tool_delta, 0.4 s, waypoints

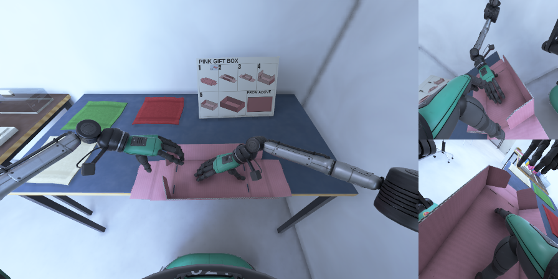R 50 581 305, 0 100 -5, -100 0 1, 96, tips 17 -38 105, 26 140 102, 3 151 105, -17 141 102, -31 125 84. L -146 440 283, 30 95 2, -95 30 -10, 96, tips 15 12 123, 21 -104 125, 4 -106 126, -13 -107 122, -28 -104 102. Base. Head 0 44. Camera 576, 0 74 67, 100 0 0

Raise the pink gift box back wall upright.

R504499504501501499500t499501501i500500500m502496505r500500500l500500500 L486487501495493475500t500500500i500499500m500501499r500500500l499500500 B500500499 E501500
